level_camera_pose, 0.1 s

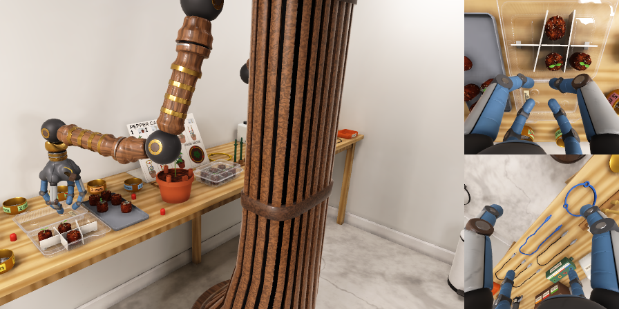R 461 445 1987, 0 100 1, -68 -1 73, 195, tips 0 -110 179, 109 0 179, 0 109 179, -109 0 179. L -597 611 1150, 0 100 0, 2 0 -100, 50, tips 0 35 179, 35 0 179, 0 -35 179, -34 0 179. Base. Camera 702, 1 33 94, 100 -3 0
R615611747500600501432499573195t500500500i500500500m500500500r500500500 L351653537500600500502500400050t500500500i500500500m500500500r500500500 B500500500

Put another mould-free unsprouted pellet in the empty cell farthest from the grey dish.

L354653550500600500502500400050
